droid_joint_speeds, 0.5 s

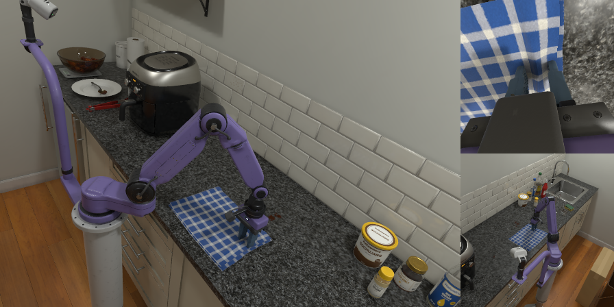R joints 50 -15 31 116 -1 32 -34, 367 -299 16, 0 -1 -100, 0 -100 1, 32. Camera -245 -765 809, 60 60 -53, 77 -62 16

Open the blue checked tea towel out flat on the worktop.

[0.00, 0.00, -0.01, 0.01, 0.00, -0.02, 0.00, 0.86]
